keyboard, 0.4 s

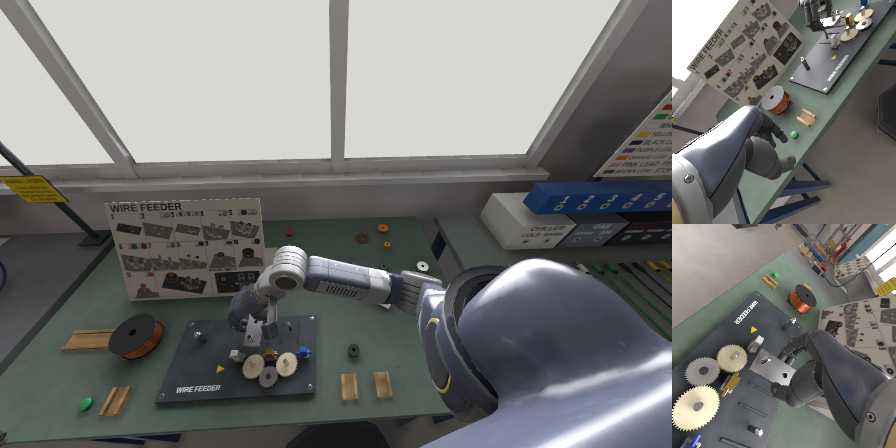R -203 569 235, 0 100 -1, -100 0 -5, 34, tips 15 22 124, 23 71 125, 6 71 125, -10 42 56, -22 41 51. L -566 515 2, 0 100 0, -34 0 -94, 11, tips 14 -28 124, 15 -66 125, 6 -43 74, -10 -40 66, -21 -40 59. Base. Head -32 43. Camera 647, 0 69 73, 100 0 0

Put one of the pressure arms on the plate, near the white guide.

R> a1 f6 w1 x15 index 0 1 1 ring -1 1 -1 little -1 2 0
